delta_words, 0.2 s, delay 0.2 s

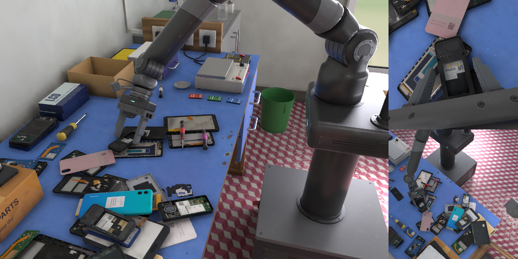R -204 556 815, -31 79 -53, -83 5 56, 68. Camera 582, 0 55 84, 100 0 0

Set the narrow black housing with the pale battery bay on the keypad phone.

R up 1 away 1 close 54
